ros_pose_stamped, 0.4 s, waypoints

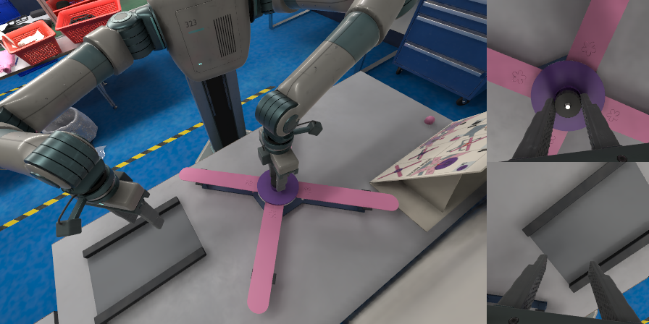R 587 -369 177, 0 0 -100, -58 -81 0, 64. L 597 -11 108, 0 0 -100, 100 -8 0, 39. Base. Camera 887 -167 680, -56 13 -82, 39 91 -12
right_pose: {position: {x: 0.5867, y: -0.3686, z: 0.1771}, orientation: {x: 0.952, y: -0.307, z: 0.000, w: 0.000}}
right_gripper: {position: 0.0638}
left_pose: {position: {x: 0.5971, y: -0.0114, z: 0.1076}, orientation: {x: 0.734, y: 0.679, z: -0.001, w: 0.000}}
left_gripper: {position: 0.0390}
base: {forward: 0.0000, left: 0.0000, turn_left: 0.000}

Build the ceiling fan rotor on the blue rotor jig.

right_pose: {position: {x: 0.5867, y: -0.3684, z: 0.1772}, orientation: {x: 0.952, y: -0.307, z: 0.000, w: 0.000}}
left_pose: {position: {x: 0.5976, y: -0.0116, z: 0.1067}, orientation: {x: 0.963, y: 0.271, z: -0.001, w: -0.001}}
left_gripper: {position: 0.0289}
